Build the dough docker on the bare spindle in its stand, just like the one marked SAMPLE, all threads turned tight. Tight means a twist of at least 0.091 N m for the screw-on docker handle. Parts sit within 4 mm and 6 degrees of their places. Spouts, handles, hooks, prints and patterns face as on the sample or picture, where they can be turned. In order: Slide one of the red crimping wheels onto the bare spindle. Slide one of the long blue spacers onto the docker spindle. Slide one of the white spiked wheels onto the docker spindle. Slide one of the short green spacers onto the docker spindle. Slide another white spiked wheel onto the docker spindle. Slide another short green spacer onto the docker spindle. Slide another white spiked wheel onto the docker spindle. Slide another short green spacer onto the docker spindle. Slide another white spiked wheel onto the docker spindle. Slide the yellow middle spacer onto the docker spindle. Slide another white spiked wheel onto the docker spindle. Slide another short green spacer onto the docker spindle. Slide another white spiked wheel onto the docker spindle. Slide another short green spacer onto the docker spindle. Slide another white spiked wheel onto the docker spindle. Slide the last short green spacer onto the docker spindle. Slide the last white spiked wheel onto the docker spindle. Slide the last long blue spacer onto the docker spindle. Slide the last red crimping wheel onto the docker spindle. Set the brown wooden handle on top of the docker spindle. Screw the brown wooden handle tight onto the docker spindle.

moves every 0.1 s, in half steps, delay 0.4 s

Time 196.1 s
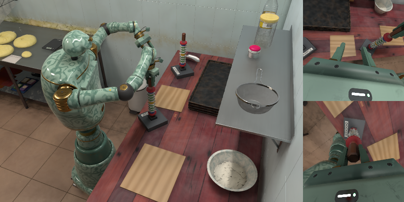C542 R489749568500600500567500426031e456712507 L493731634557570457440500420050e407714699

R499500497500612500500
R498502499500612500500
R500502500500612500500
R500502500500612500500
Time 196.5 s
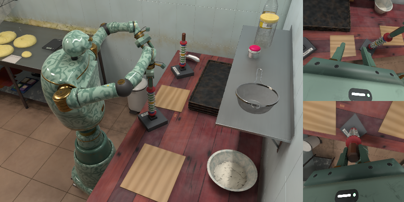C542 R489749568500600500493500400031e455704506 L493731634557570457440500420050e407714699

R500502500500612500500
R498502499500612500500
R498502499500612500500
R498502499500612500500
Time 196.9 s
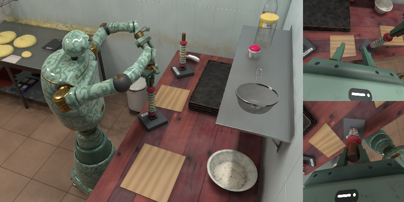C542 R489749568500600500417500444031e453694506 L493731634557570457440500420050e407714699

R500502500500612500500
R500502500500612500500e495490507
R498502499500612500500e500500500
R499502497500612500500e502504497
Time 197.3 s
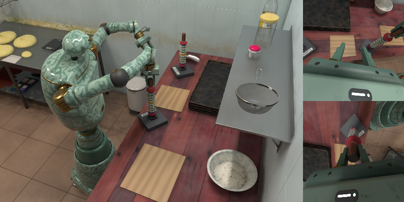C542 R489749568500600500401500512031e451689507 L493731634557570457440500420050e407714699

R498502499500612500500e500500500
R500502500500612500500e501500503
R500502500498610499500e501502503
R500502500498612499500e501506498
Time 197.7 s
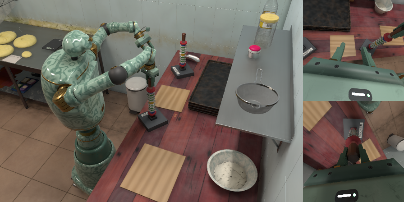C542 R489749568500600500440500580031e450686509 L493731634557570457440500420050e407715699

R498502499501612498500e501500498
R499502497501604498500e498494499
R499502497498568499500
R500502500
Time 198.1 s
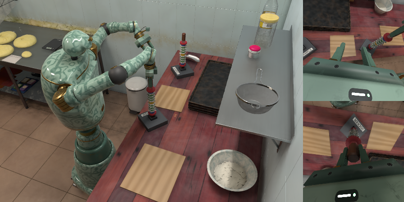C542 R489749569500600500516500599031e450685509 L493731634557570457440500420050e407714699

hold
hold
R498500499500500500500
hold
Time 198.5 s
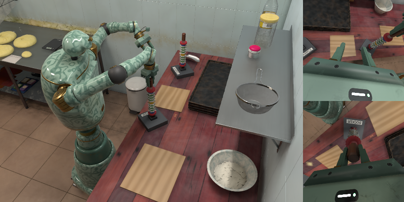C542 R489749568500600500569500572031e450685509 L493730634557570457440500420050e407714699

R500500500
hold
R498500499500498500513
hold
R498500499500500500500
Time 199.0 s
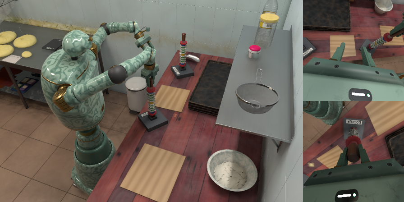C542 R489749568500600500570500571031e449685509 L493731634557570457440500420050e407714699

R500498500
R500498500500498500500
R500500500498464499500
R498502499498422499500
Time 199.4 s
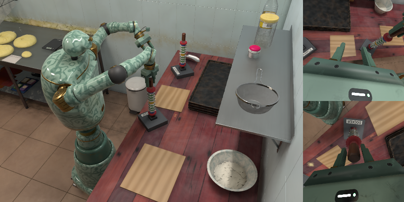C542 R489749568500600500569500572044e449685509 L493731634557570457440500420050e407714699

R498502499500396500500
R498500499500390500500
R500498500500390500500
R500498500500392500500
R500500500500392500500
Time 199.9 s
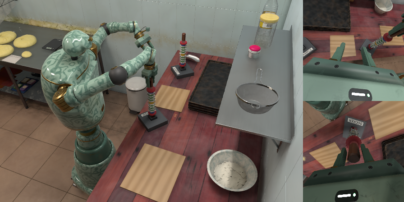C542 R489749568500600500549500587044e451687508 L493731634557570457440500420050e407714699

R497500501500390500500
R497500501500390500500
R500500500498392499500
R500500500498392499500
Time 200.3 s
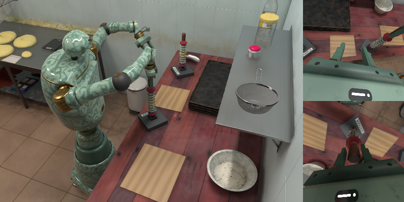C542 R489749568500600500463500593044e454697505 L493731634557570457440500420050e407714699

R499498502498392499500
R498498499500392500500
R498500499500390500500
R498500499500390500500
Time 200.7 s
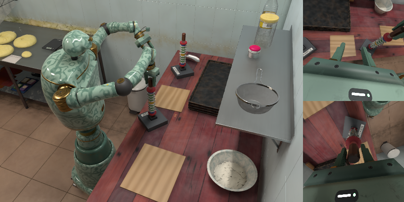C542 R489749568500600500412500548044e455703505 L493731634557570457440500420050e407714699

R497500501498390499500
R500500500498392499500e500538514
R500500500498392499500
R500500500500392500500e499512504
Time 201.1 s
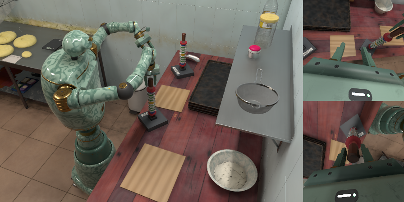C542 R489749568500600501407500463044e456711506 L493731634557570457440500420050e407714699

R498500499500392500500e502498501
R498498499498390499500e499496497
R497498501500390500500e500502500
R499498502500390500500e498502499
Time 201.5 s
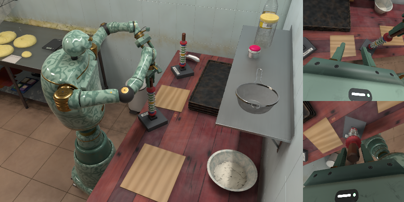C542 R489749568500600500460500408044e456717509 L493731634557570457440500420050e407714699

R500500500500392500500e500502500
R500498500500392500500e498500499
R498500499500392500500e499498497
R498498499500414500500
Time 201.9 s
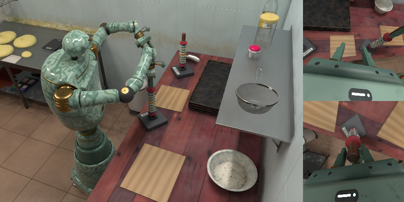C542 R489749568500600500528500404044e456717509 L493731634557570457440500420050e407714699

R498500499500446500500
R500500500500472500500
hold
hold
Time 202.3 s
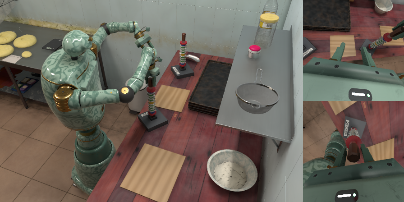C542 R489749568500600500587500451044e456717509 L493730634557570457440500420050e407714699

R498498499500502500484
hold
hold
hold
